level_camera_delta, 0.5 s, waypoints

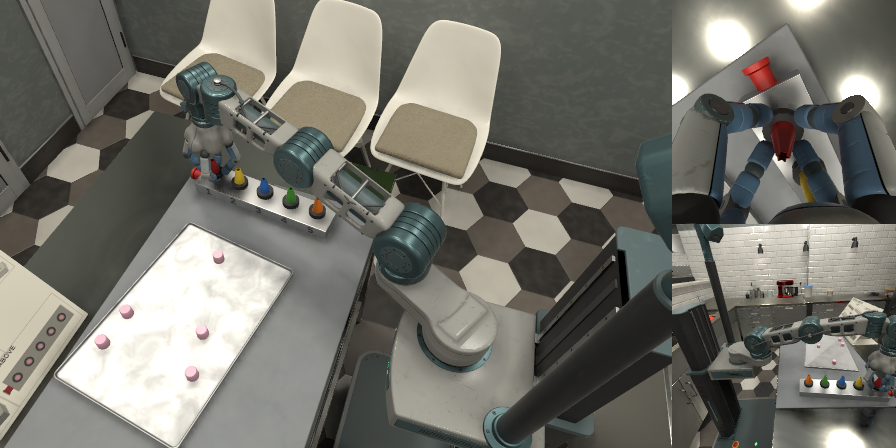R -259 914 862, -1 100 1, 100 2 -8, 35, tips 0 -28 157, 27 0 157, 0 26 157, -27 0 157. Base. Camera 993, 4 79 61, 100 -5 0

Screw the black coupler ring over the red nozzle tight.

R499492499501466500503t500498500i502500500m500502500r498500500 B500500500
